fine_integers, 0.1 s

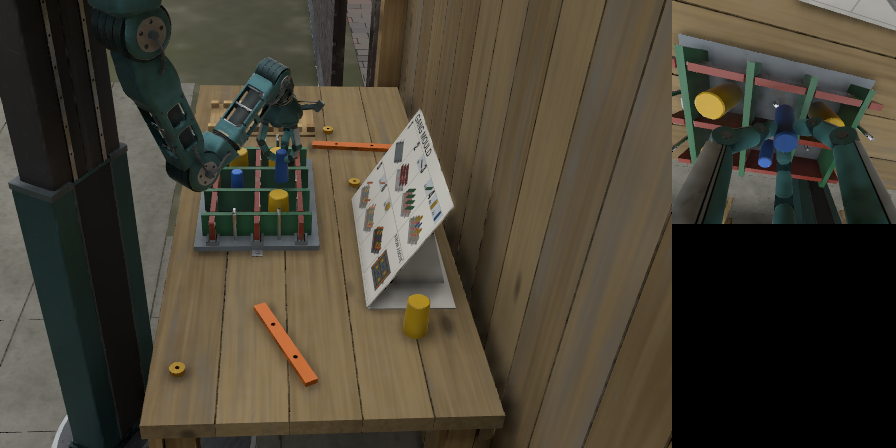R 163 395 153, 1 -1 -100, 19 -98 1, 22, tips 0 -18 152, 18 10 152, -17 10 152. Base. Camera 889 -981 1054, -31 75 -58, 91 41 5
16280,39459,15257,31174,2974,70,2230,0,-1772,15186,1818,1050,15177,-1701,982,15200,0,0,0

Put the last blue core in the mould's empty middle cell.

15010,40346,12246,31268,2980,20,724,0,507,13895,-1072,-545,13282,1183,-609,13211,-1,0,0
